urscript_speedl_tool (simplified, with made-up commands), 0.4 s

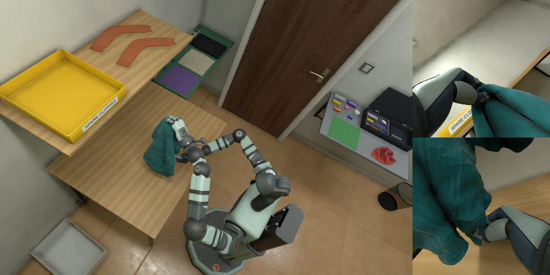R 13 1329 601, -62 31 -73, -76 1 65, 0, tips 12 32 105, 18 41 105, 4 41 105, -10 39 102. L 16 856 614, -58 42 70, 27 91 -32, 0, tips 12 -31 105, 18 -42 106, 2 -41 106, -11 -38 102. Base. Camera 1429, 17 83 53, 98 -20 0

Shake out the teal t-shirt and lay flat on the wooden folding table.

right: speedl(in_tool([-0.002, 0.007, -0.103, -0.01, -0.10, -0.03]), a=5)
right: rq_move(255)
right: set_thumb([0.000, 0.000, 0.000])
right: set_index([0.000, 0.000, 0.000])
right: set_middle([0.000, 0.000, 0.000])
right: set_ring([0.000, 0.000, 0.000])
left: speedl(in_tool([-0.018, 0.013, 0.000, -0.03, 0.00, -0.01]), a=5)
left: rq_move(255)
left: set_thumb([0.000, 0.000, 0.000])
left: set_index([0.000, 0.000, 0.000])
left: set_middle([0.000, 0.000, 0.000])
left: set_ring([0.000, 0.000, 0.000])
set_base([0.000, 0.000, 0.000])
